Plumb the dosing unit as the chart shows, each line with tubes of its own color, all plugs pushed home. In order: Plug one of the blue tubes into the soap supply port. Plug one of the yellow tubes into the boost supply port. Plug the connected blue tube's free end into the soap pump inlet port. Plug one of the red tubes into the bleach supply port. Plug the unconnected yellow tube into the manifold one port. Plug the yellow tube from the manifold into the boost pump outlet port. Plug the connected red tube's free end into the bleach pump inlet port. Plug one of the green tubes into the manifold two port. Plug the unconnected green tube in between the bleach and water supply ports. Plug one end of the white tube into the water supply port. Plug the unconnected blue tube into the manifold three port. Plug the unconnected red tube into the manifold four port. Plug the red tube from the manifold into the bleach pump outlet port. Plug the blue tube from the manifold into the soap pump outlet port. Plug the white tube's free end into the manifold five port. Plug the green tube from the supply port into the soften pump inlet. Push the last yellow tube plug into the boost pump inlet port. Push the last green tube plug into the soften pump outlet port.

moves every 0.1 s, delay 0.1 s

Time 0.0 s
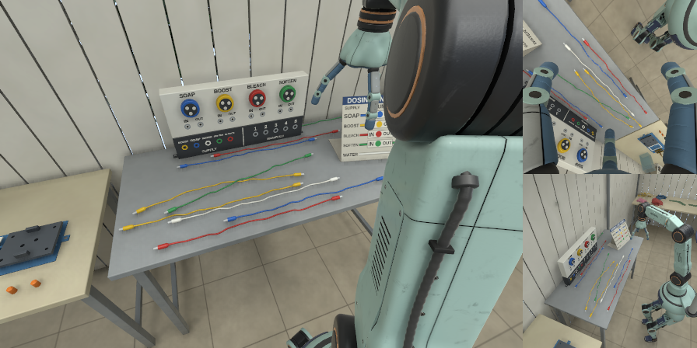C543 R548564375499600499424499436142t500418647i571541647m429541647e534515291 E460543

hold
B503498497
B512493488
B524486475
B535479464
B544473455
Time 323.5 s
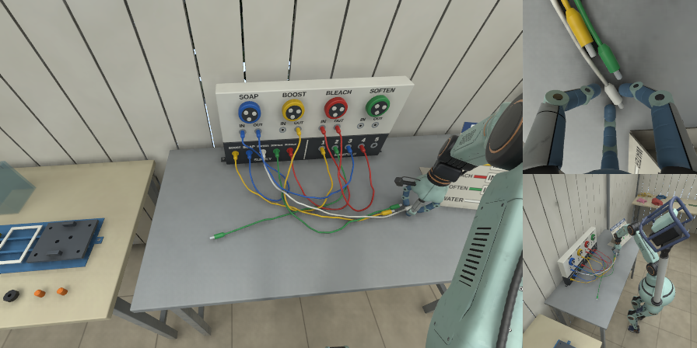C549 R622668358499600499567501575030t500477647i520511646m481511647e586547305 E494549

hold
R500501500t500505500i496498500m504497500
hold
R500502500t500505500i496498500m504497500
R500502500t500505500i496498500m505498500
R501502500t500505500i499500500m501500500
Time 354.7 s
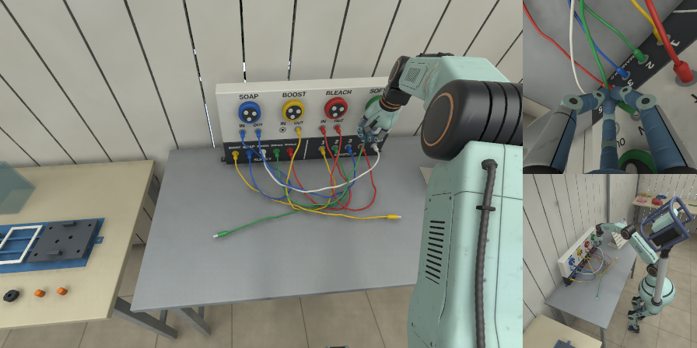C549 R587633407497598522471479593001t500492647i509504648m493502646e567548312 E494549

R500498502505502501500
R500499505
R500500507
R499500507
hold
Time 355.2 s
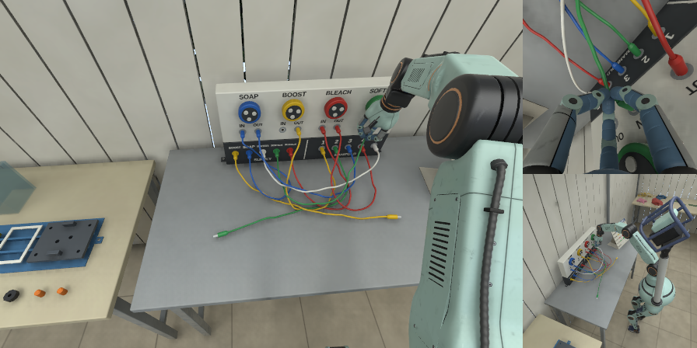C549 R587632408497596528474472592001t500492647i509504648m493502646e567545310 E494549

hold
R499499506t500518490i477488484m520491486
R499499508t500524485i470484476m527487479
R499499510t500525484i469484475m527487477
R499499511
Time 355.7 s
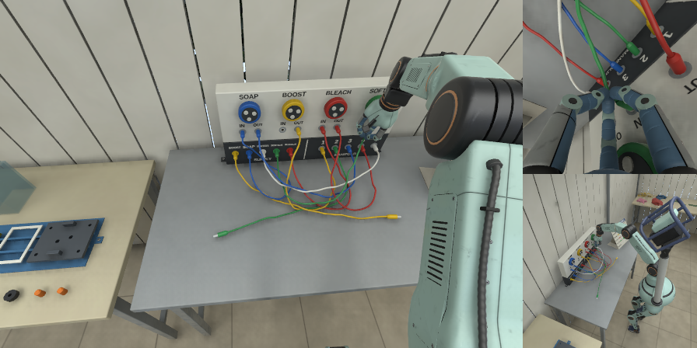C549 R587632410497596528474472592000t500491647i509502647m495500645e567546311 E494549

R499500512
R499499513
R499499512m525490480
R499499510
R499499510
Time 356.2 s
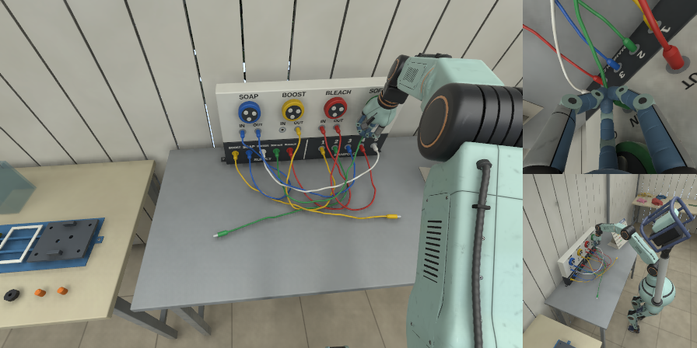C549 R586632413497596528474472592000t500490648i507499646m495497644e567550314 E494549

R499499509m526491480
R499499505
R500499501
R500499496
R500499492
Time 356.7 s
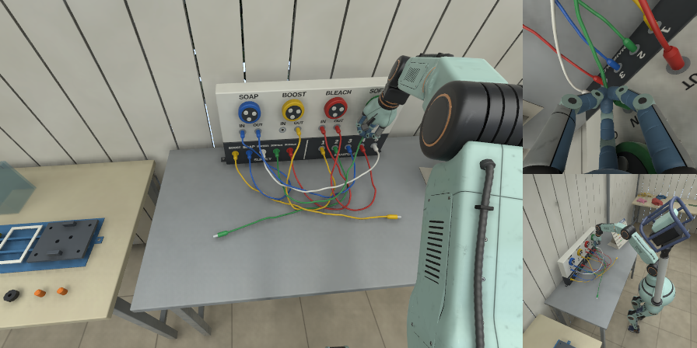C549 R586632411497596529474472592000t500490648i507499646m495498644e567548312 E494549

R500499494
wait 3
Rt500521486i474489479m523489481
Rt500507493i488497490m509497492
Rt500491499i506507499m492507500
Rt500485501i512510501m486510502
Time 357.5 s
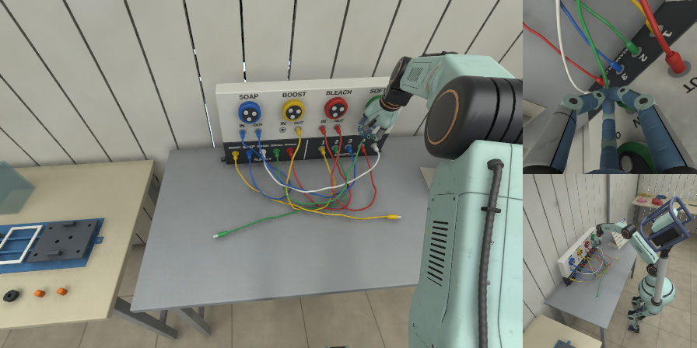C549 R587632409497596529474472592000t500492647i507501646m495501645e567546310 E494549

Rt500483502i513511501m484512503
Rt500491501i511509501m489507502
Rt500498500i504503501m496502501
hold
Ri499499500
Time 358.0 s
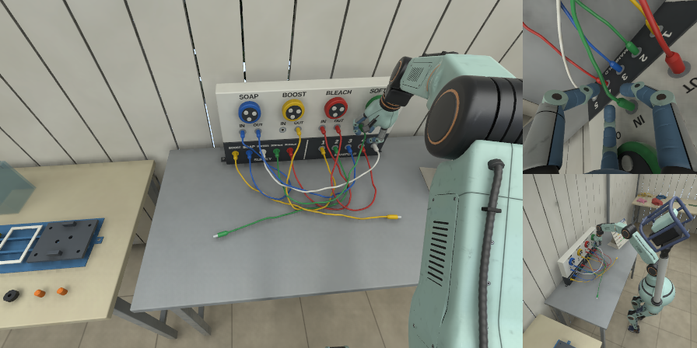C549 R587632409497596529474471592032t500476647i521513647m479511647e567546310 E494549

Rm501500500
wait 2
R501492494
R502484487499501500500
R503479477498505500500
R504478470497511500500
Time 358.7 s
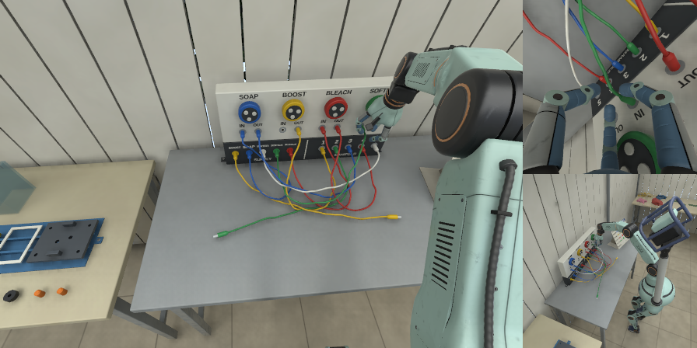C549 R587628406497596528474472592031t500477647i520512647m480511647e567543308 E494549

R505483467497515500500
R505491467496517500500
R506497469496518501500
R506499471496518501500
R506499473495518501500
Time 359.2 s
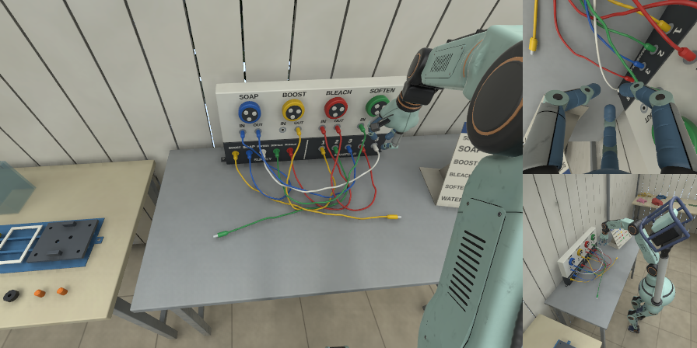C549 R591621388504597523504477597031t500477647i520512647m480512647e564531296 E494549

R506500474495517501500
R506502475496517501500
R505504476496518502500
R504508478496518502500
R504513481497517502500
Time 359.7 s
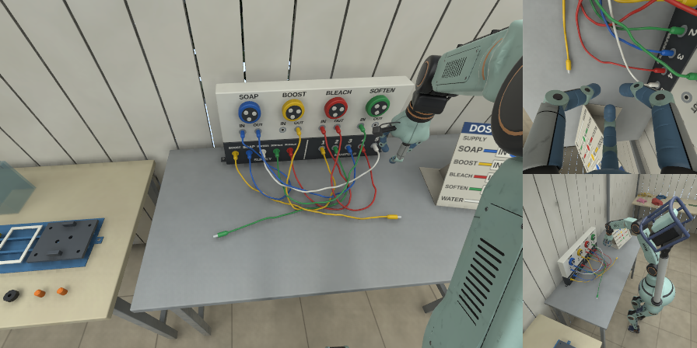C549 R594622374508599513536485592031t500477647i520512647m480512647e563526290 E494549

R504516483497517502500
R504519484497518503500
R504521486497518503500
R503523486497517503500
R503524487498517503500
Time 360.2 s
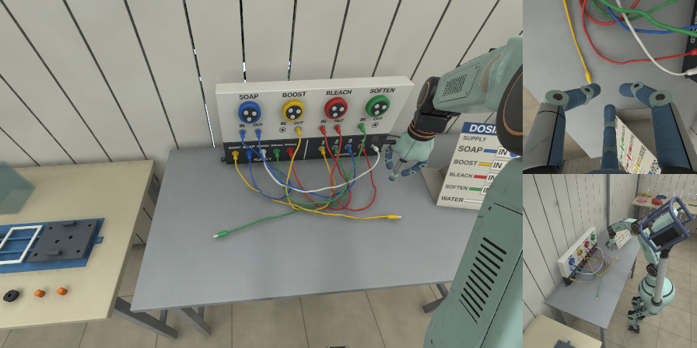C549 R596632365506600505565492575031t500477647i520512647m480512647e565526290 E494549

R503526486498517503500
R504528486498517503500
R504531485498517504500
R503532486499514503500
R503531488500510502500
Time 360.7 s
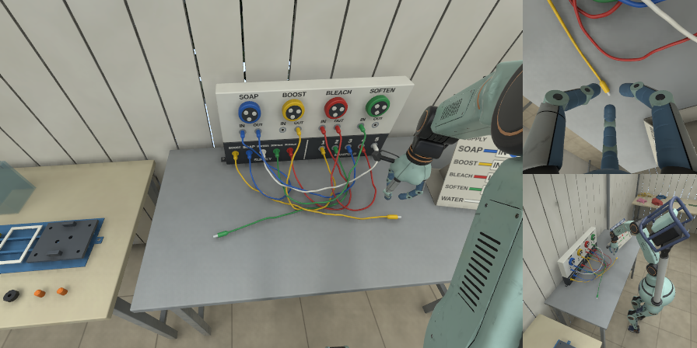C549 R598648357501600500586499551031t500477647i520512647m480512647e568530294 E494549

R502527491500505501500
R501521495
R500511498
hold
hold
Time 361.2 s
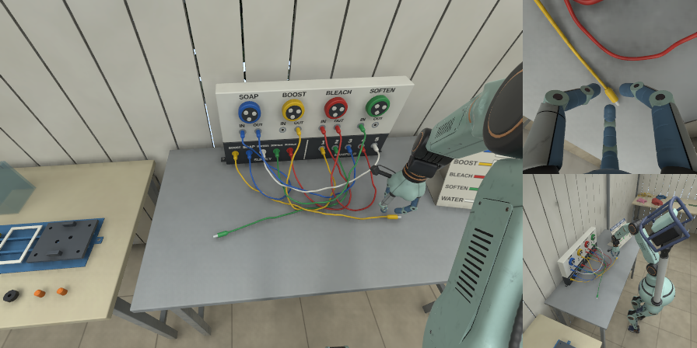C549 R598659353499600500589501545031t500477647i520512647m480512647e571534298 E494549

hold
R497506495500497500500
R493513491500494500500
R493516491500493499500
R495516493500493499500
R497514496500495500500
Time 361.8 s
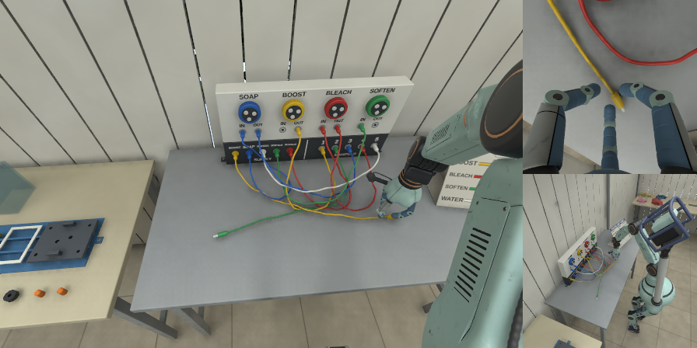C549 R596662351500600500586500550031t500477647i520512647m480512647e571534299 E494549

R498512498
R499507499
hold
hold
R500501500t500505500i496498500m505497500
hold
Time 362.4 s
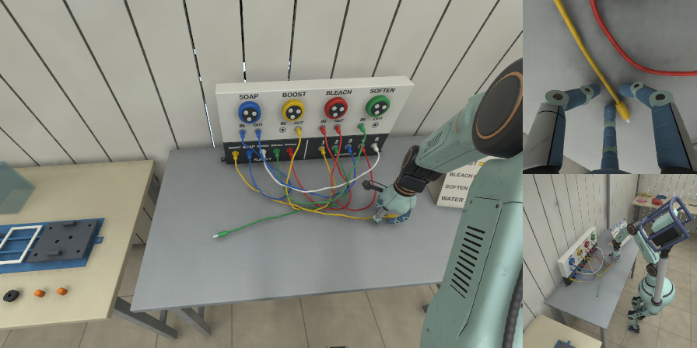C549 R595668349500600500583500555031t500477647i520512647m480512647e572536301 E494549

R500502500t500505500i496498500m505497500
R501502500t500505500i496497500m505497500
Rt500505500i496497500m505497500
Rt500505500i496497500m505497500
R501501500t500505500i495498500m505497500
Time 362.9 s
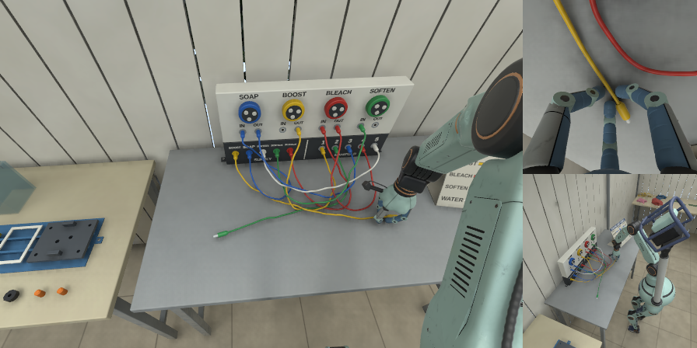C549 R595668349500600500583500555015t500485647i515508647m487507647e572537301 E494549

R502501500t500505500i495498500m505497500
Rt500505500i495498500m505497500
R501502500t500506499i494497499m506497499
R501502500t500507499i493497499m507497499
R501502500t500504499i497499499m508497499
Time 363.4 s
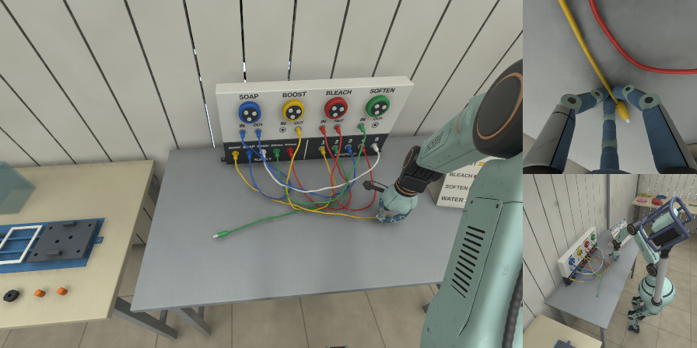C549 R596668349500600500583500555007t500489648i512506648m491504648e572537301 E494549

R501501500t500506497i493497496m507497496
R501499500t500511494i485493492m514494492
R500495501t500515492i479489488m519490487
R500489500t500516491i477488486m520490486
R500485500i478489487m519490487
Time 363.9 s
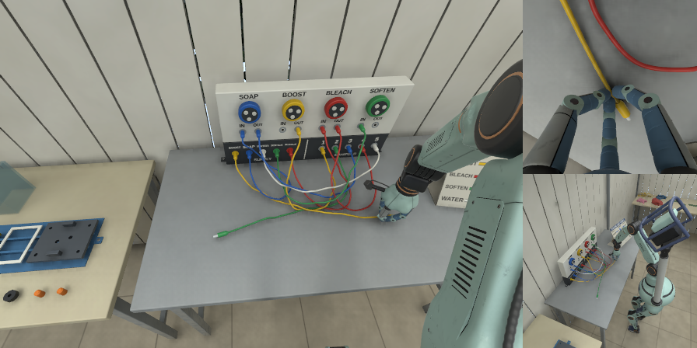C549 R596667349500600500583500555002t500493647i512505648m494502648e572536300 E494549

R500484500
R500490500
R500497500
hold
R500500500
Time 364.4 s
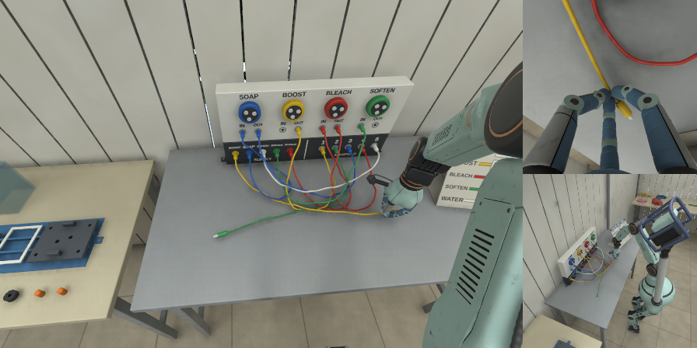C549 R596661349500600500583500555001t500493647i511505648m495502647e571533297 E494549

hold
R499493500t500518489i475487483m522488483
R498483500t500519489i474487483m523488482
R495472502500498500500
R490463504500494499500i474487482
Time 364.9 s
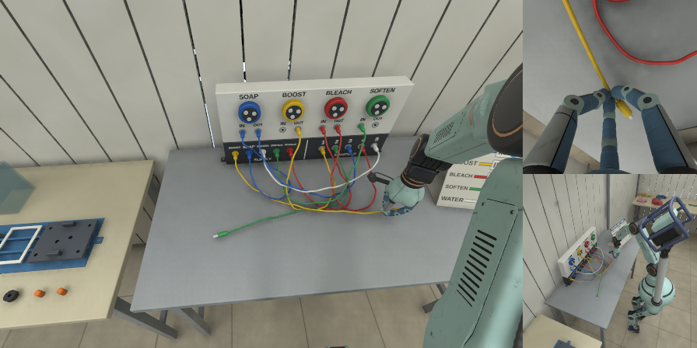C549 R596658349500600500583500555001t500493647i511505648m495502647e570531295 E494549

R485457506500489499500
R482454508500485499500
R479456509500484499500
R477460509501483499500
R475466511501482499500
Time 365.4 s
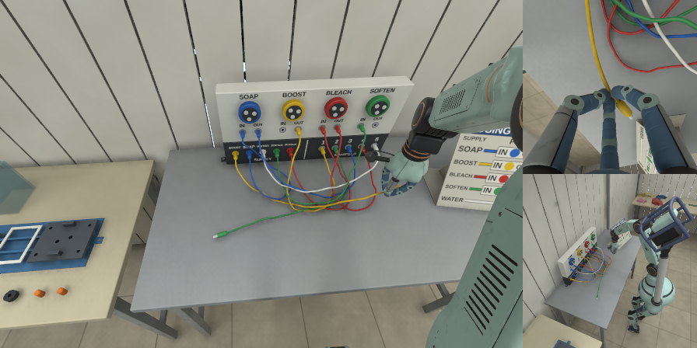C549 R588635353502600501569498572001t500493647i511505648m495502647e562522285 E494549

R472471512500482499500
R469478513500482499500
R467483514501482499500
R467488515501482499500
R466493515501482500500
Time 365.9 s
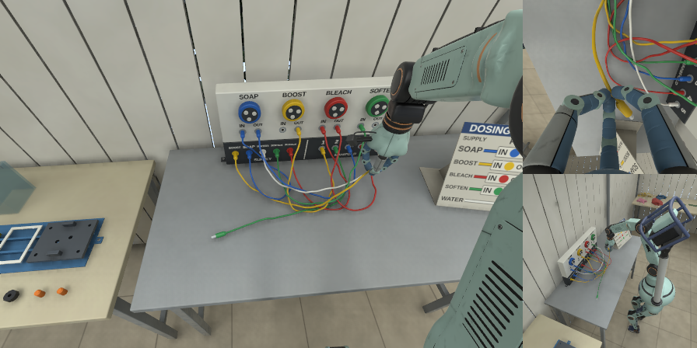C549 R572620359504600504541495591001t500493647i511505648m495502647e555519280 E494549

R465497515501482500500
R465499515501482499500
R465500516501482499500
R464501516502482500500
R463501516502482501500
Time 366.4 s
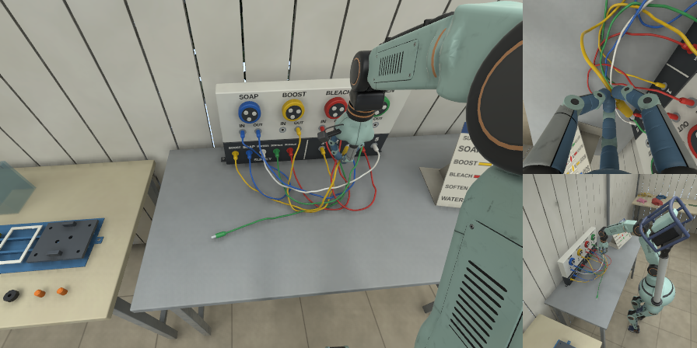C549 R553618368504600506507493599001t500493647i511505648m495502647e550521283 E494549

R462501516502482500500
R460503517501482500500
R458504518501482500500
R459509522502483500500
R462515527502484501500
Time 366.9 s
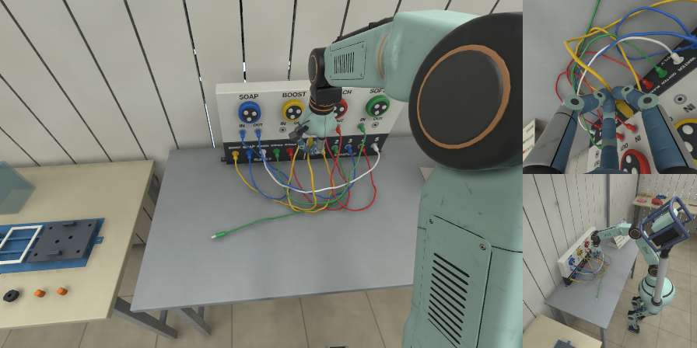C549 R531619377501600510473491596001t500493647i511506648m495502647e543525290 E494549

R471519529501487501500
R484521529501491501500
R493519525501495501500
R497516519501498500500
R499510512
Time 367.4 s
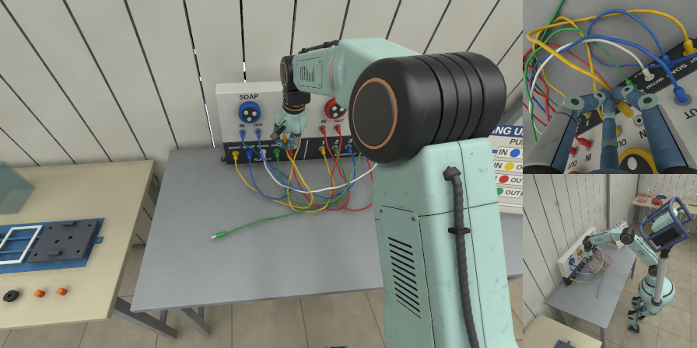C549 R518629391499599511454489588001t500493647i511506648m495502647e537538304 E494549

hold
hold
hold
hold
R501501505
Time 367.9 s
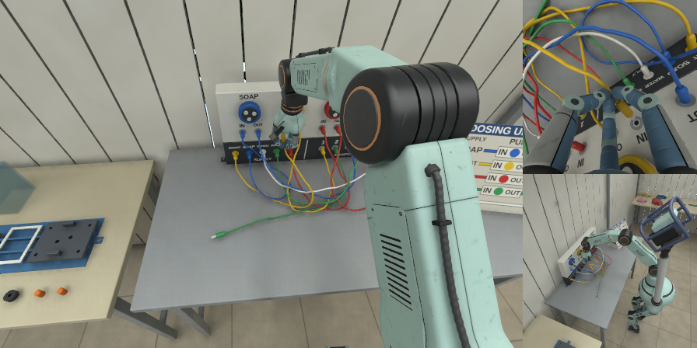C549 R517632394499599512454489588000t500493647i511506648m495502647e537541306 E494549

R502501509
R501501509
R500500507501500500500
R500501506
R501502505
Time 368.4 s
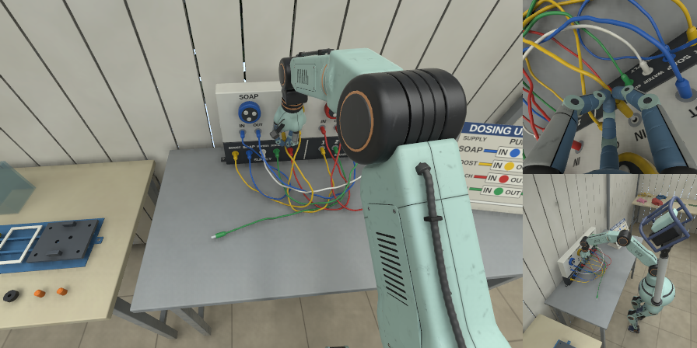C549 R518632397499599512454489588000t500493647i511506648m495502647e537543309 E494549

R501502504
R500501504
R500500502503504501500
R499500501506508502500
R498498500507509503500
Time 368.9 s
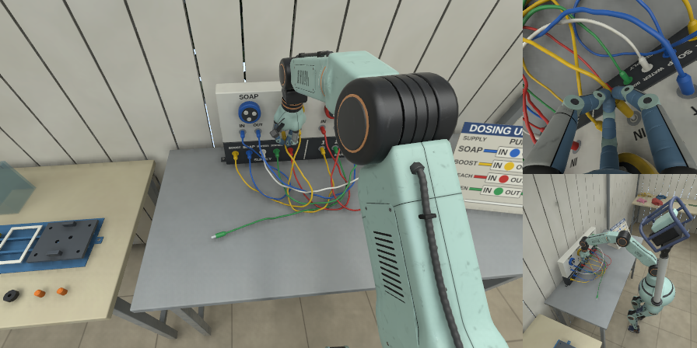C549 R518633400499599514456487589000t500493647i511505648m495501647e537544310 E494549

R498498500507509503500
R499499501507509503500
R499499501507508502500
R499499503505505501500
R499499505
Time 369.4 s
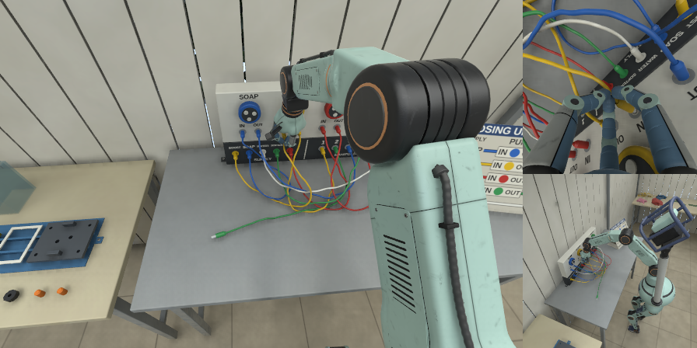C549 R517632400497596527472473592001t500493647i511505648m495501647e537538305 E494549

R499500506
R500500507
hold
hold
R500500503
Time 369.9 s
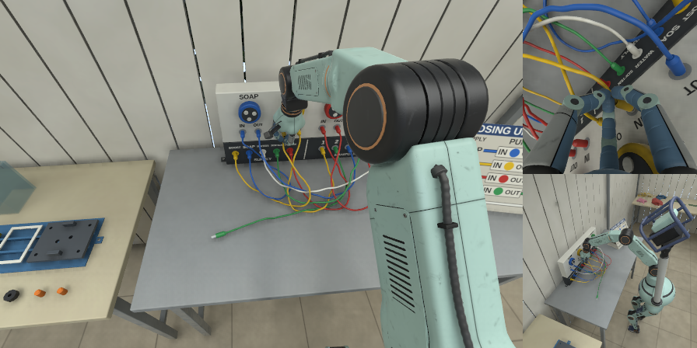C549 R517632402497596528473472592000t500493647i511505648m494501647e537539305 E494549

hold
Rt500522486i471485479m527487479
R500500505t500525484i469483476m529485475
R500500508t500525483i468483475m530485474
R500500510
R500500511
R499500513
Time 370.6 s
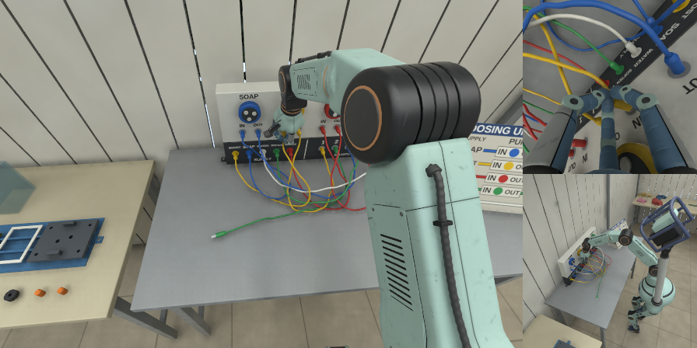C549 R517632403497596528473472592001t500491648i510503647m494499647e537540307 E494549

R499500514
R499500514t500528482
R499500514m530490476
hold
R499500511m530492477
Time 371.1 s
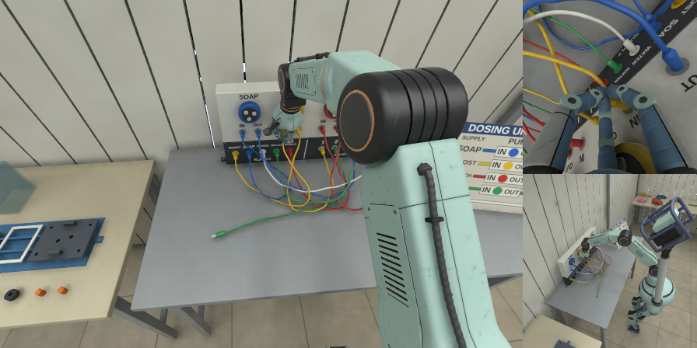C549 R516632406498596528474473593004t500488649i509498647m494494645e536543309 E494549

R500500507
R500500502
R500500498
R501500494
R501499495
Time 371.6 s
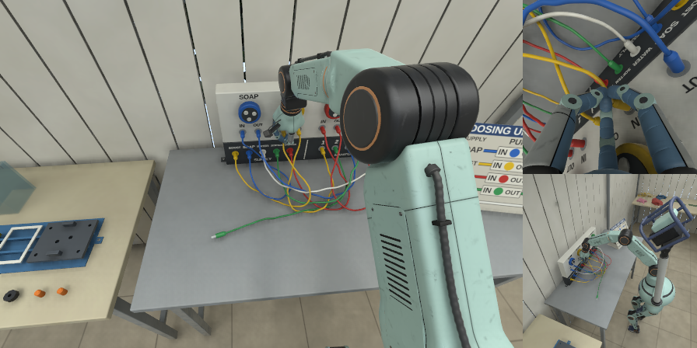C549 R517632404497596528473472592002t500489648i509499647m495496646e537541307 E494549

hold
hold
hold
R500500503
R499499505
R499499508
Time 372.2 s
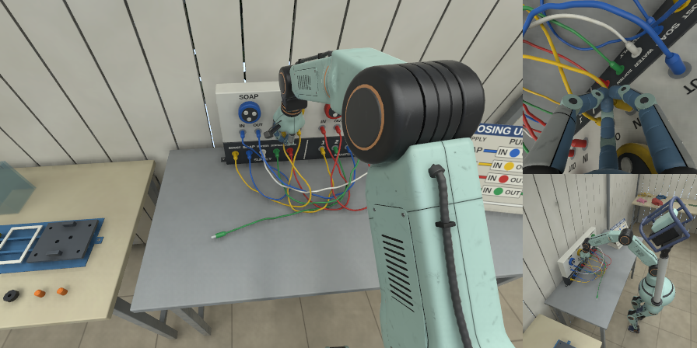C549 R517632402497596528473472592000t500490648i509501647m495498646e537540306 E494549

R499499510
R500500511
R499499513
R499499513
R499500513
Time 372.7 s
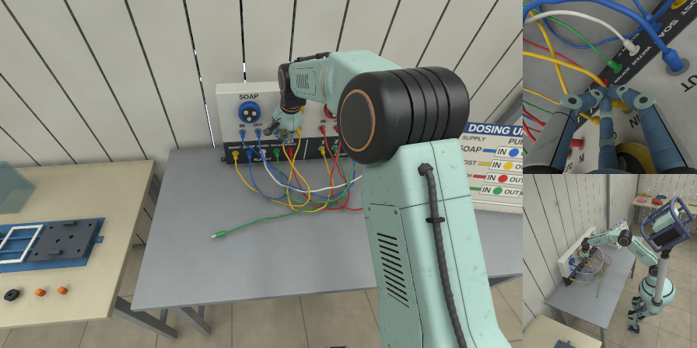C549 R517632405498596528473473592002t500488649i509499647m495496645e536542309 E494549

R499500512
hold
R500500507
R500500502i472491478
R500500496
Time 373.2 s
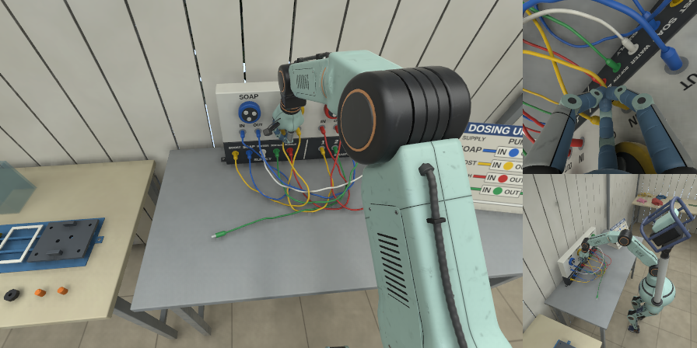C549 R516632406497596529474471592001t500488649i506497645m495495646e536542309 E494549

R501500492
R501500494
hold
hold
Rt500527483i473488478
Rt500518489i481492486m519492484
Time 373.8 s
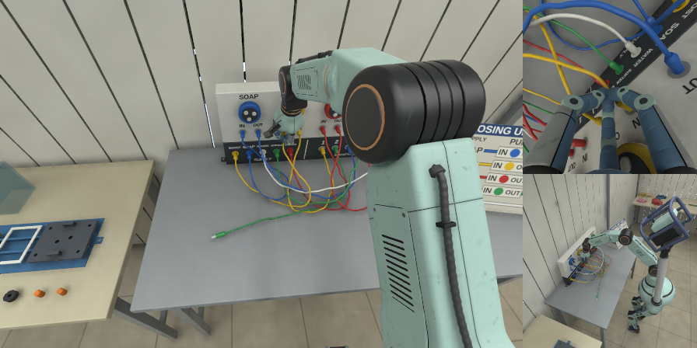C549 R517632402497596529473472592000t500491648i507500646m495499647e537540305 E494549

Rt500500495i499502496m500503495
Rt500487499i511509501m487510500
Rt500484500i513510502m485512501
Rt500484502i512510502m485511502
Rt500488501i506505501m493505501
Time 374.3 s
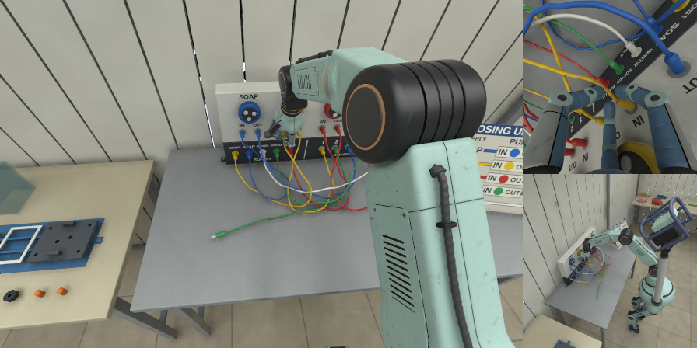C549 R517632402497596529473472592023t500481646i517509646m484509646e537539305 E494549

Rt500492501i501501500m498501500
hold
hold
R500491493t500499501
R500482486500499500500t500501501
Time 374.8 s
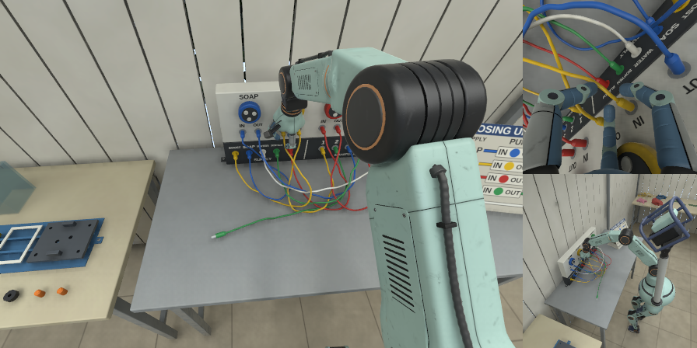C549 R517632402497596529473472592034t500472646i520512647m480511646e537539305 E494549

R497478478499493500500
R493478472498487500500t500504500
R489485472497483500500t500504499
R486492474497482499500
R484497475497481499500
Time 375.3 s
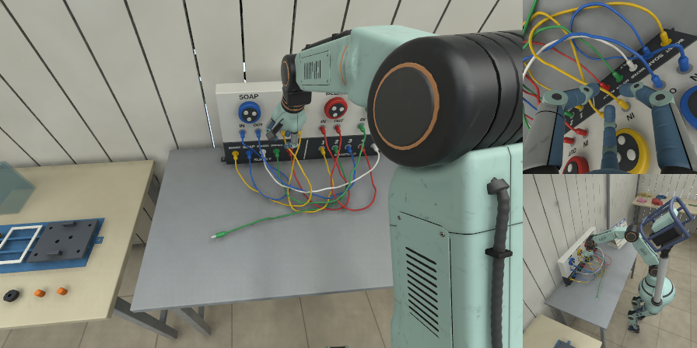C549 R514622391493596526458473587032t500475647i520512647m480511646e538530295 E494549

R484499477497481499500t500501500
R486499480497481499500
R486499481497481498500
R487500481497482498500
R487500482498482499500
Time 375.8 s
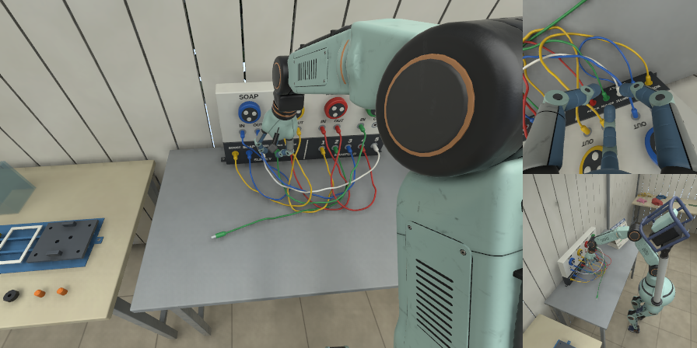C549 R506621378487598518429478567031t500477647i520512647m480511646e538526290 E494549

R487500482498481499500
R488500482498481498500
R488500483498482498500
R487500483498481498500
R488501483498481497500
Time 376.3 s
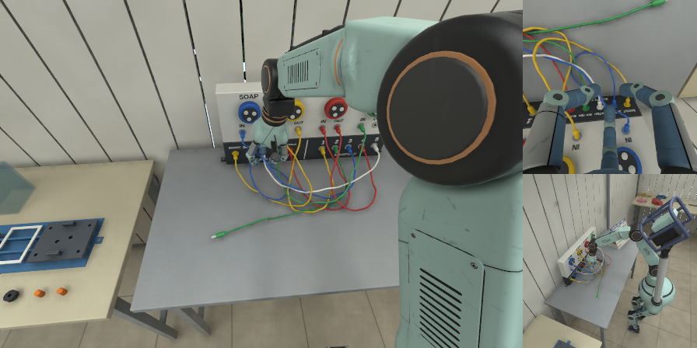C549 R498621367485598509409483537031t500477647i520512647m480511646e536524286 E494549

R487502483498482497500
R487503483499482498500
R488504484499481498500
R488506484499481498500
R488508484499482497500
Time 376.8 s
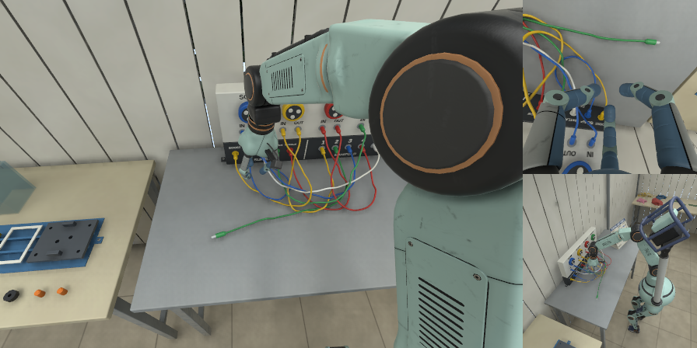C549 R492622358488599503401487506031t500477647i520512647m480511646e534523284 E494549

R488509484500482497500
R488511484500482498500
R489514485500482498500
R489516486500481497500
R490517487500482497500
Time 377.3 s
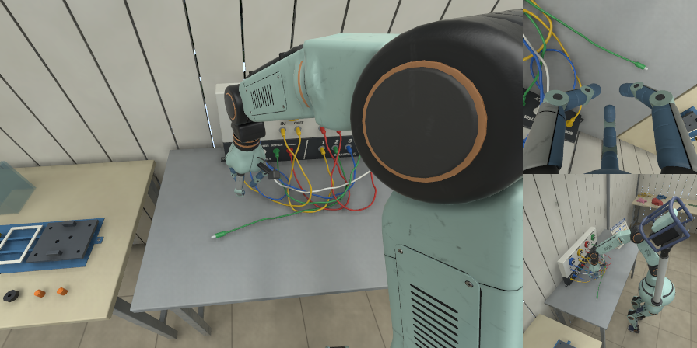C549 R486628349492600499404492471031t500477647i520512647m480511646e530524284 E494549

R490519487500482498500
R491522488501481498500
R491525488501481498500
R491527488501482498500
R490530487501482498500
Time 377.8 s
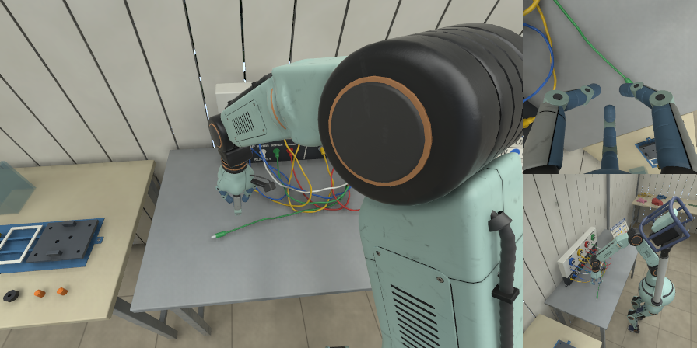C549 R481639342497600498420497440031t500477647i520512647m480511646e525526285 E494549

R491531488501485498500
R492532488501488498500
R494527492501493500500
R496521495
R499512498
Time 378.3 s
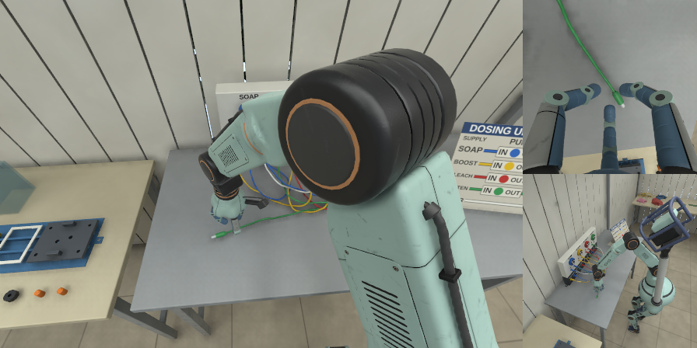C549 R477656336500600500438500422031t500477647i520512647m480511646e518532289 E494549

hold
hold
hold
R496507503
R492514505500499499500
R492518505501498499500
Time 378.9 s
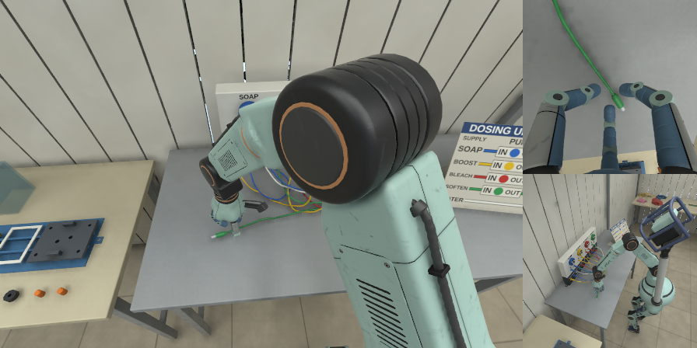C549 R477659336500600500438500422031t500477647i520512647m480511646e516534291 E494549

R495517503
R498514502
R500511501
R500507500
hold
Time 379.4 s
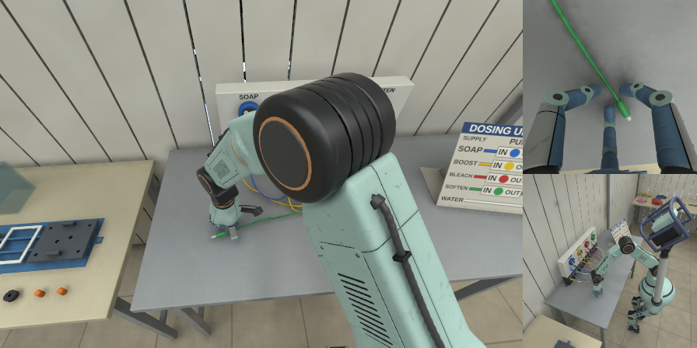C549 R474668338501600501439501421031t500477647i520512647m480511646e512539295 E494549

R500500500
hold
Rt500505500i496498500m504498500
R500501500
Rt500505500i496498500m504498500
R499502500t500505500i496498500m504498500
